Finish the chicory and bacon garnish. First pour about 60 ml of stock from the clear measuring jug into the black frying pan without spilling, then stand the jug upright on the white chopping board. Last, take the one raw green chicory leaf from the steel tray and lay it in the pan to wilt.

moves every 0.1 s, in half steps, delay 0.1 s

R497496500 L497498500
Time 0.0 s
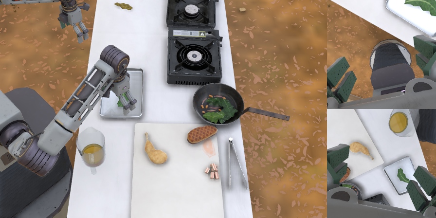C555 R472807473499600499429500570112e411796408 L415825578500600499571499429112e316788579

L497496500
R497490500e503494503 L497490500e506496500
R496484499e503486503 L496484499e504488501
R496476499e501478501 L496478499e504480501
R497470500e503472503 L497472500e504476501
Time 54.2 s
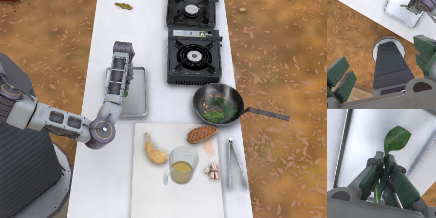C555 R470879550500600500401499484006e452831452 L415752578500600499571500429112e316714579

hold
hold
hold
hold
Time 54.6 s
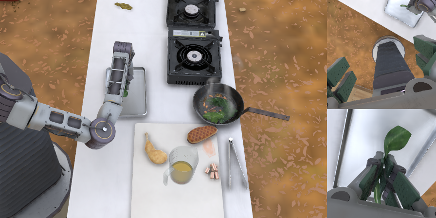C555 R470879550500600500401499484006e452831452 L415752578500600499571500429112e316714579

hold
hold
hold
hold
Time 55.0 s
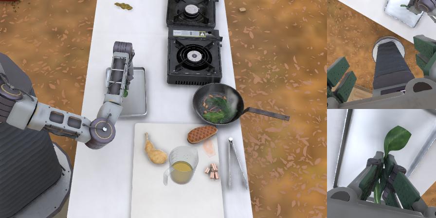C555 R470879550500600500401499484006e452831452 L415752578500600499571500429112e316714579

hold
hold
hold
hold
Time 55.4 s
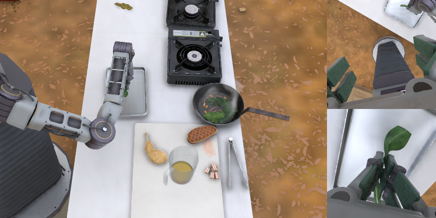C555 R470879550500600500401499484006e452831452 L415752578500600499571500429112e316714579

hold
hold
hold
hold
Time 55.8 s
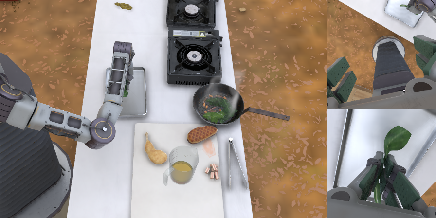C555 R470879550500600500401499484006e452831452 L415752578500600499571500429112e316714579

hold
hold
hold
R504492498498496496500
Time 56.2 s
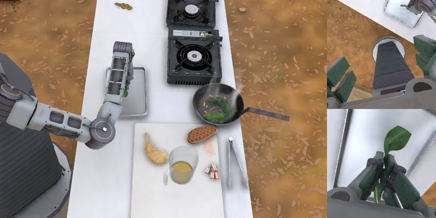C555 R470879550500600500401499484006e452831452 L415752578500600499571500429112e316714579

R514484497497492494500
R529474494495484490500
R541468491492476485500
R548462489491472483500
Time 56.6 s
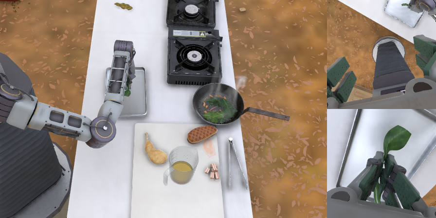C555 R474877549504600498403503478006e453829452 L415752578500600499571500429112e316714579

R553462489489470482500
R557466488489470482500
R559472486489470482500
R562480486491468481500
